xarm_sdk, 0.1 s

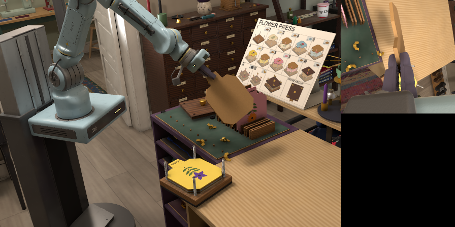R 677 17 301, 74 12 -66, 62 -52 59, 4. Base. Camera 1143 -1207 788, -42 80 -42, 90 42 -10
arm.set_servo_cartesian([676.8, 17.3, 301.4, 138.3, -27.2, 72.1])
arm.set_gripper_position(43)
base.move(0.0, 0.0, 0.0)

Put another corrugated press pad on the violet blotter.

arm.set_servo_cartesian([674.1, -26.6, 271.1, 127.9, -24.9, 75.7])
arm.set_gripper_position(0)
